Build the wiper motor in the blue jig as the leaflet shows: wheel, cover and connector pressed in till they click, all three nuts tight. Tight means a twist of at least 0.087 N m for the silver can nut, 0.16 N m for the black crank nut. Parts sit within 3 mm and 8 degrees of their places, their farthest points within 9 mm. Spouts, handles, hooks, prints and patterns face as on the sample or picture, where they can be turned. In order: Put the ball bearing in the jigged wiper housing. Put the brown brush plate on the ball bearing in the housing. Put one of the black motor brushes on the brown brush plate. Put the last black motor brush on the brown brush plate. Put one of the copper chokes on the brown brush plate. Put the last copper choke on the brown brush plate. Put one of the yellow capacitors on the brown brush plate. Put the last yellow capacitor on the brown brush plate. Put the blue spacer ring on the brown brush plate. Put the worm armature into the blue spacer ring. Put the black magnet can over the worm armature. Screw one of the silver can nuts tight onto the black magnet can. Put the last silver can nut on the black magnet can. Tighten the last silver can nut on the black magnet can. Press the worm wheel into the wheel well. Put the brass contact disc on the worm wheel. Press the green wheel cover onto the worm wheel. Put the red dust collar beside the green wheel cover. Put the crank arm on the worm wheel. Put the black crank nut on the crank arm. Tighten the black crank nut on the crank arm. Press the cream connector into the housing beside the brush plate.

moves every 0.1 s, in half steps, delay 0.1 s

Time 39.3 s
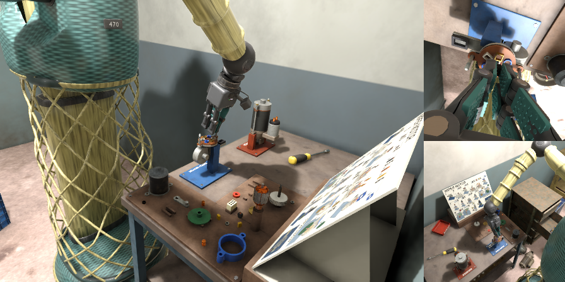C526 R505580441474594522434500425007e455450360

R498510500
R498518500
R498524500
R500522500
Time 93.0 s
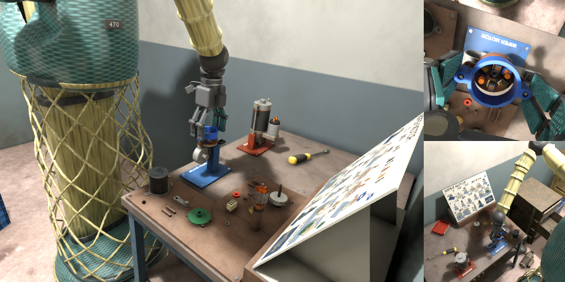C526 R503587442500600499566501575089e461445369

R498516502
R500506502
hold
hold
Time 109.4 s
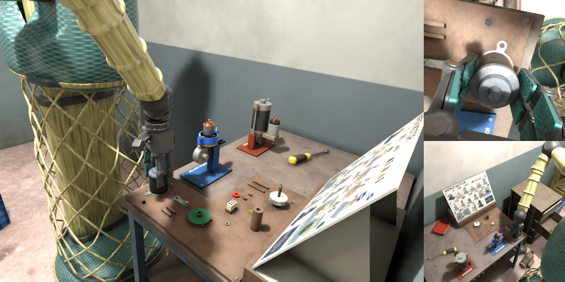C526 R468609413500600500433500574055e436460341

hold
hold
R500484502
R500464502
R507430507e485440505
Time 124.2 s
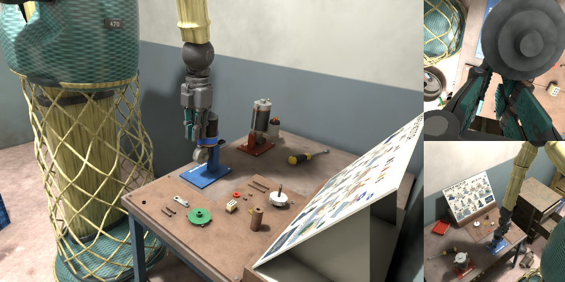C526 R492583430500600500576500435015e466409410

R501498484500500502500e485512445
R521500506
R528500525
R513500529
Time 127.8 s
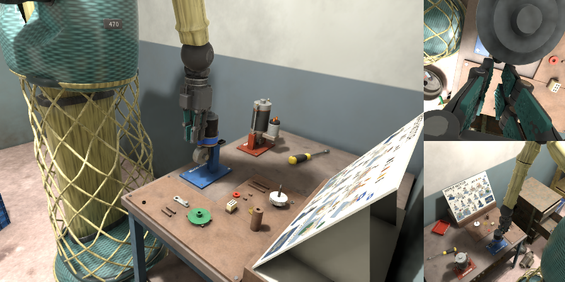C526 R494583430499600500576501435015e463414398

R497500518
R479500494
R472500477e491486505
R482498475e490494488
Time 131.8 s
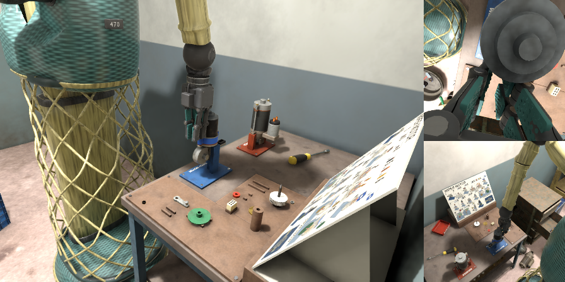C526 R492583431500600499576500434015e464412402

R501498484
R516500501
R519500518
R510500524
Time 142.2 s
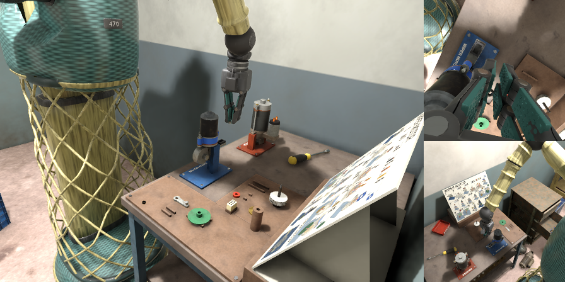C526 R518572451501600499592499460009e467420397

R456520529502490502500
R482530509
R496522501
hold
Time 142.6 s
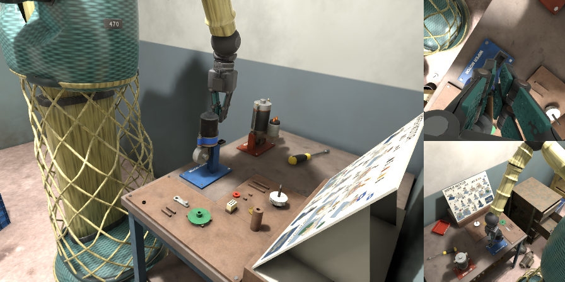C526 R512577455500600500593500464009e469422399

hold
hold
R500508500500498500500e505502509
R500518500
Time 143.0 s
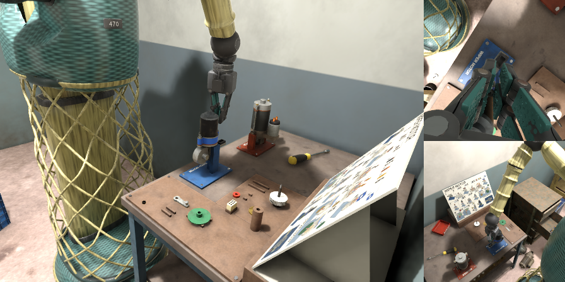C526 R512578455500600500593500464009e470422400

R500518500
R502512500
R500508500
R500508502
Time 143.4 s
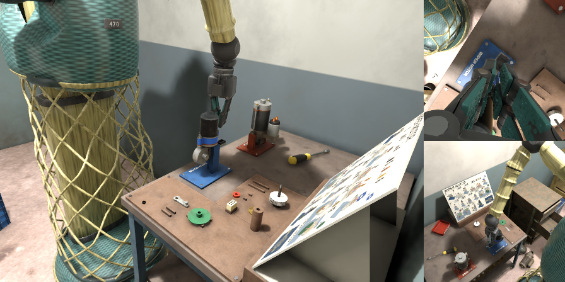C526 R512581455500600500594500465009e471424401

R500508502
R500508502
hold
hold
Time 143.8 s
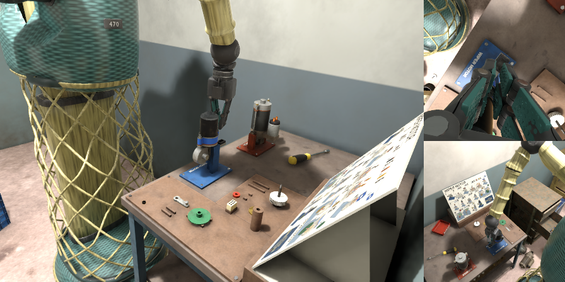C526 R512582455500600500594500465009e472424402

hold
R507500497500540500500e497512481
R511500494500572500510
R509500495502554500505
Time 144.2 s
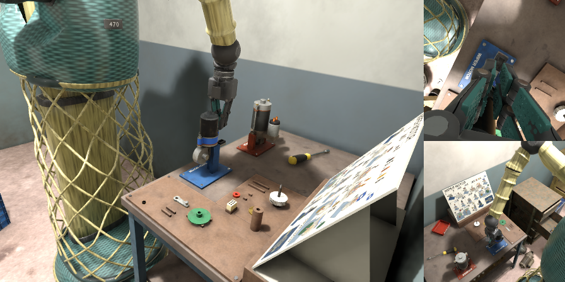C526 R513582454499600500581500442009e472426400

hold
R500500502500504498500
R502500500
R511502506
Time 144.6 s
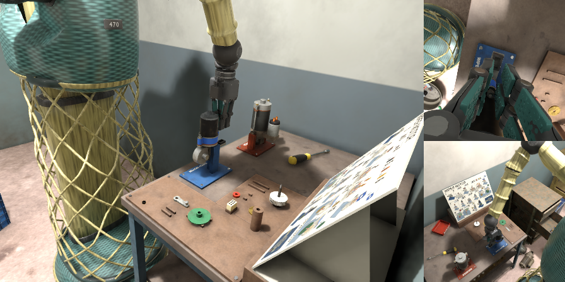C526 R514582454500600500576500434014e472425401

R518504511
R507504516e508512503
R492502513e503508494
R477498494498500500500e493508472
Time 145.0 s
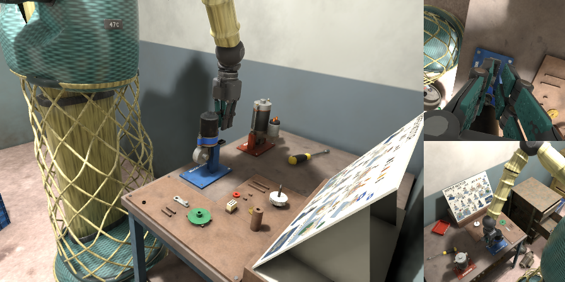C526 R515583457500600500576500435014e473427401

R472498475
R489500472
R497500471
R514498500
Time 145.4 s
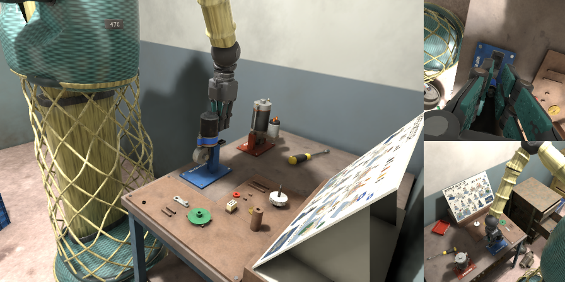C526 R513583452500600500576500435015e471428395

R524500526
R517500529
R497502518
R477500494
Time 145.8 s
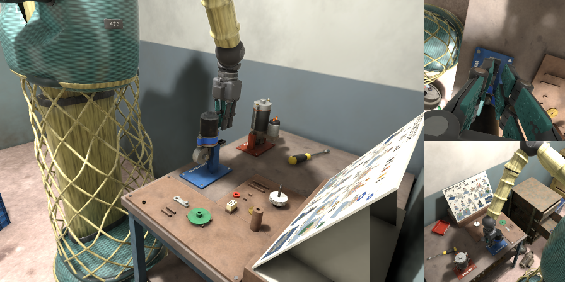C526 R515583457500600499576500434014e473429398

R472498475
R487498469
R496498477
R517498505
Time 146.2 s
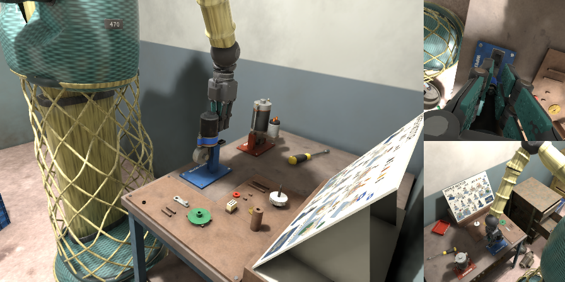C526 R512583452500600500576500435015e471428395

R528500527e515510519
R519500530
R497500518
R477500494
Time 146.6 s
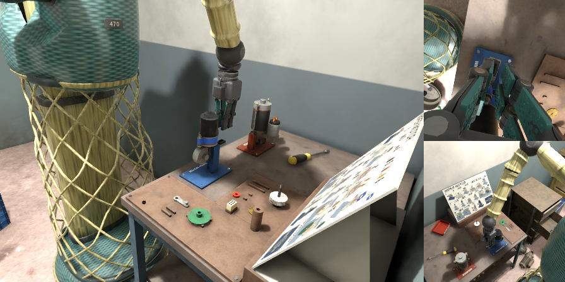C526 R515583457500600499576500434014e473429398

R470498473
R487500471
R499500482
R519500507
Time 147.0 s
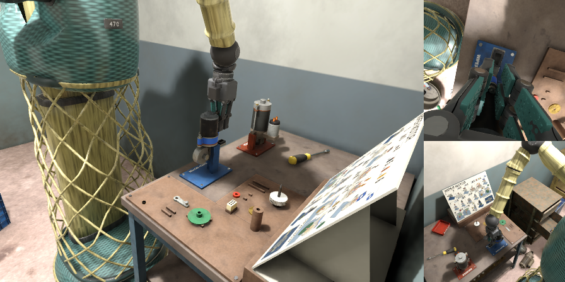C526 R512583452500600499576499435015e471428395

R528500527
R517500529
R497500518e505492519
R477498494e493484505
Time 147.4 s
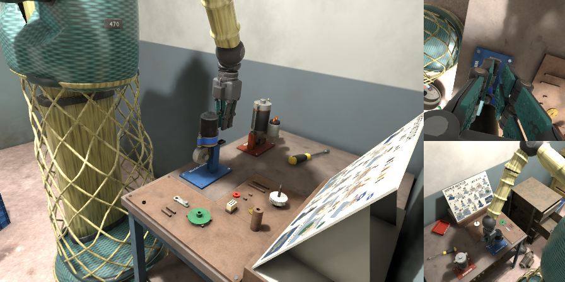C526 R515583457500600499576500434014e473429398

R472498475e486484487
R487500471e487494480
R498500477e495504483
R517500505e506512499
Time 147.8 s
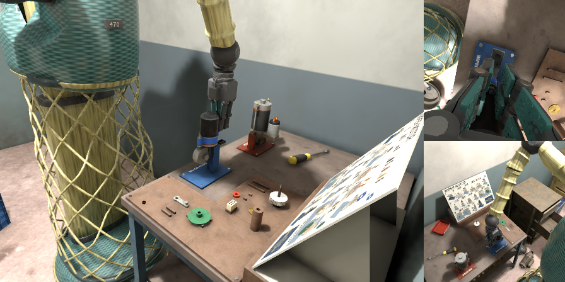C526 R512583452500600500576500435015e471428395

R528500527e514512515
R517500529e511506518
R495500517e505498515
R477498494e494488501
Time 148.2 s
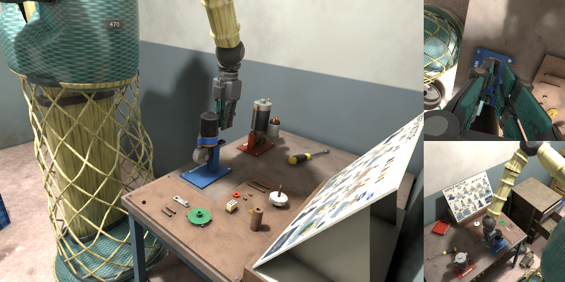C526 R515583457500600499576500434014e473429398

R472498473e486486485
R487500471e489494482
R498502479e495502485
R517500505e506512501
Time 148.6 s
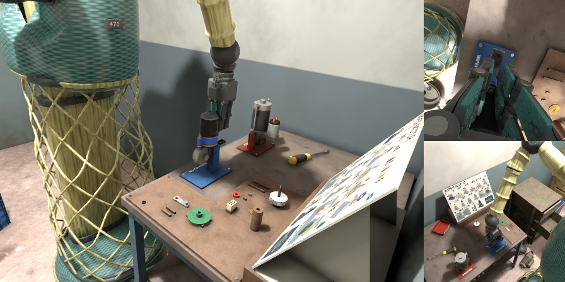C526 R512583452500600500576499435015e471428396

R526500527e514514513
R517500529e513506519
R495500517e505496515
R477498494e494488501
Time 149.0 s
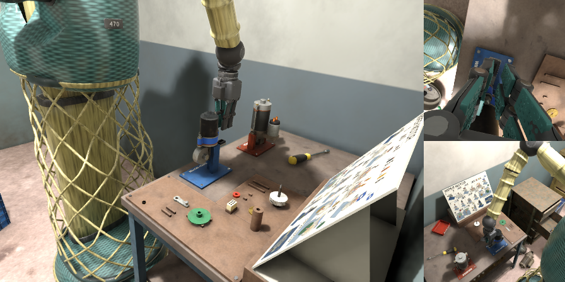C526 R515583457500600499576500434014e473429398

R472498473e486486487
R487500469e487494481
R498502477e495504485
R517500505e506512499
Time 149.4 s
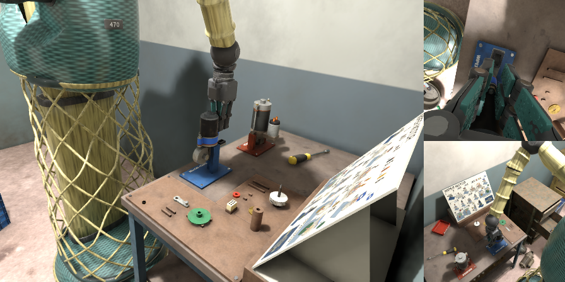C526 R512583452500600500576500435015e471428396

R526500527e514514513
R517500529e511506516
R497500518e505496515
R477498494e493486503
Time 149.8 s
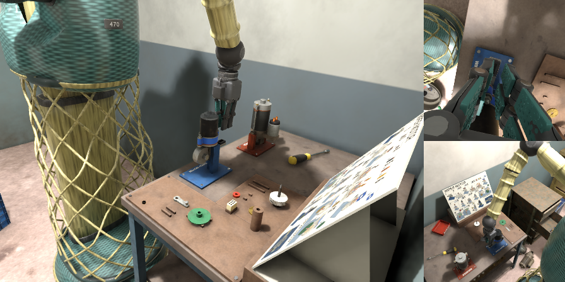C526 R515583457500600499576500434014e473429398

R472498475e486484487
R487500471e489494482
R498502479e496506485
R517500505e506512499
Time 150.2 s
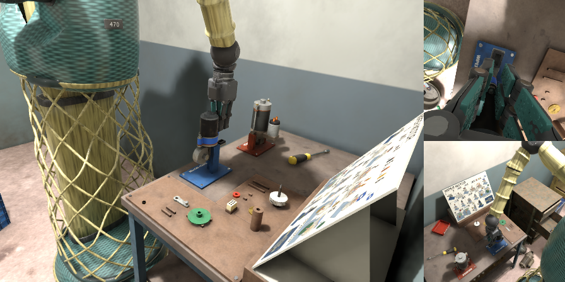C526 R512583452500600500576499435015e471428396

R526500527e512514512
R517500529e511506518
R495500517e505496515
R477498492e496488501
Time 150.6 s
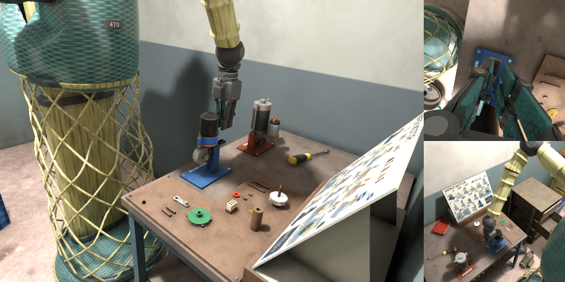C526 R514583457500600499576500434014e473429398

R472498473e488486488
R487500471e487494481
R499502482e495504485
R519500505e506512499
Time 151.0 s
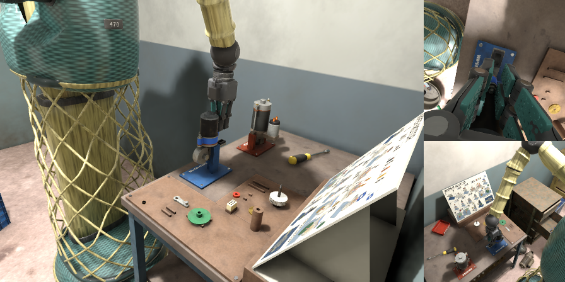C526 R512583452500600500576500435015e471428396

R528500527e512512510
R517500529e511506518
R495500517e505494517
R477498494e494486501
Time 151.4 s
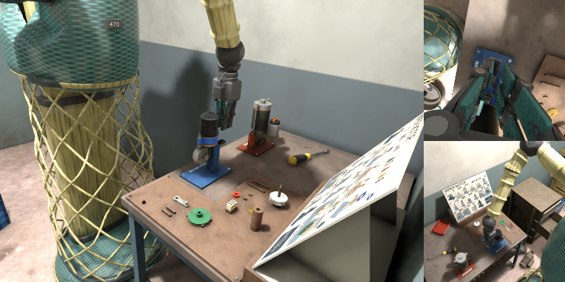C526 R515583457500600499576500434014e473429399

R472498475e486486485
R487500469e487494480
R496502475e495502485
R517500505e506510501
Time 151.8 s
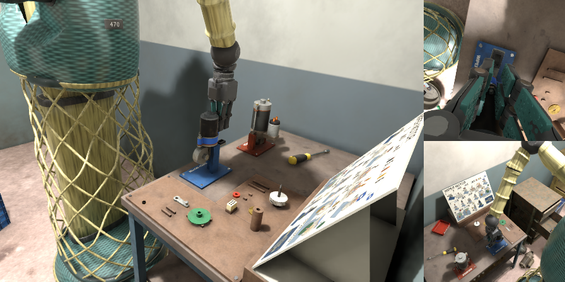C526 R512583452500600500576500435015e471428396

R528500527e514514513
R519500530e511506518
R499500520e505496517
Re502494511
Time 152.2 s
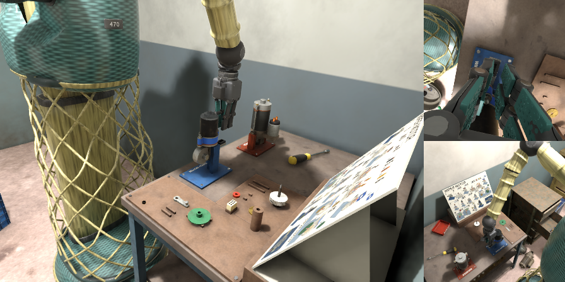C526 R515583457500600499576500434014e473429399

R493498503
hold
hold
hold
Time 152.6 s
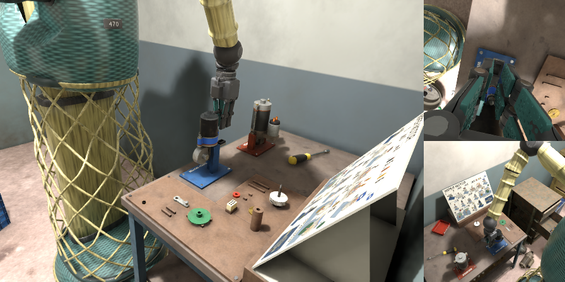C526 R515583458500600499576500434014e473429399

hold
R485498483
R477500470
R489500470
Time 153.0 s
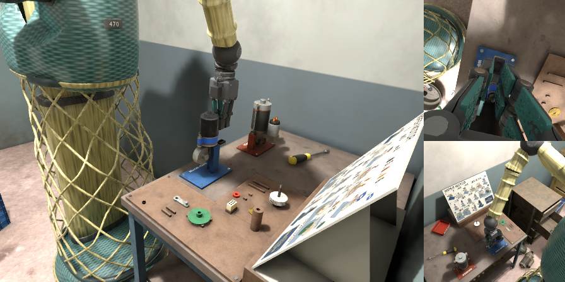C526 R514583456501600500576499435015e472428397

R496500475
R516498503
R526500527
R519500530
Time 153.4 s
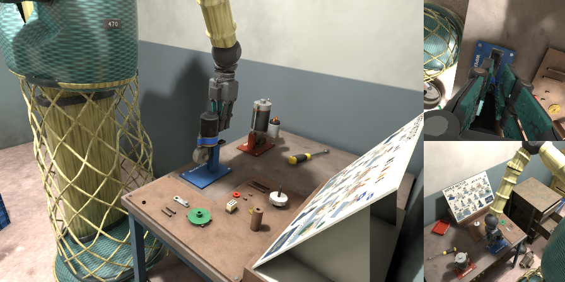C526 R515583455500600500575500434014e472430396

R497500518
R477498494e495486505
R472498475e487484492
R489500472e489492484
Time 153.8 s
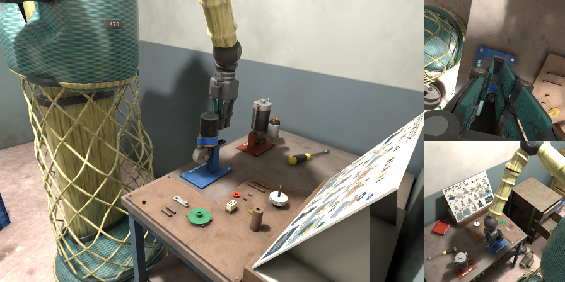C526 R513583455501600500576499435015e472428398

R498500479e495502485
R514500502e505510497
R521500520e510512510
R514500523e509504516
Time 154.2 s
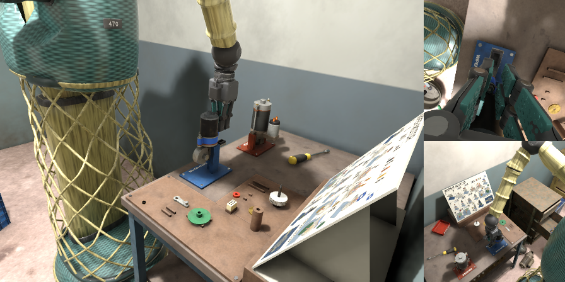C526 R514583454500600500576500434014e472429396

R495500515e504496515
R480500499e497490504
R478498484e491490492
R490500476e491496484
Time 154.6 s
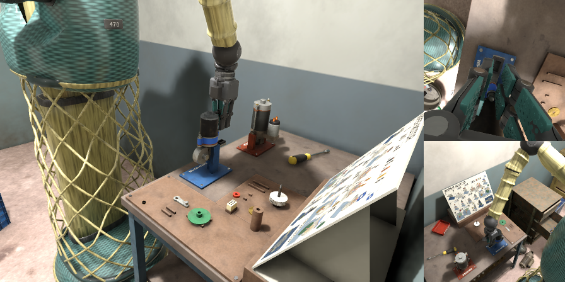C526 R513583455501600500576499435015e472427398

R498500479e495504485
R512498500e503510496
R519500518e509510508
R514500523e509504516
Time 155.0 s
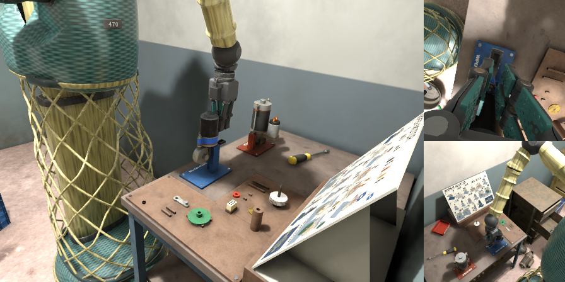C526 R514583454500600500575500434015e472429396

R497500516e505496515
R480500499e497490504
R479500482e491490492
R490500474e491496484
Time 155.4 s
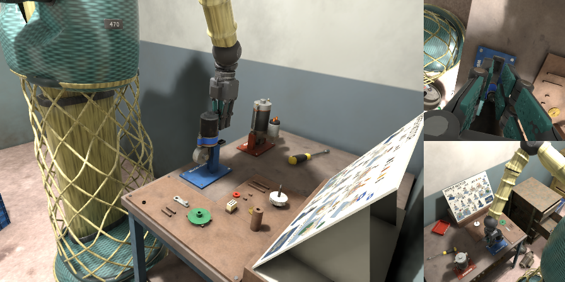C526 R514583456501600501576499435014e472428398

R495500473497496504500e493504483
R491500482497466504500e497510481
R483500495496440501500e499514482
R486500500496454501500e500510490
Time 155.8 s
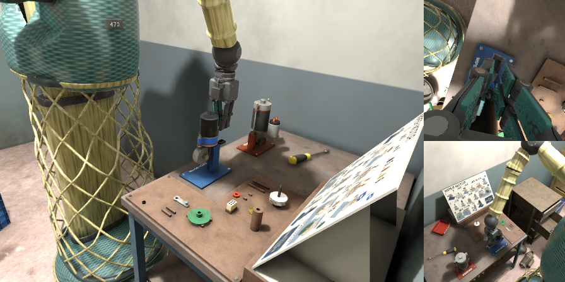C526 R512583454501600501589500454014e471430393

R497500508498482502486e504506503
hold
hold
R501498506
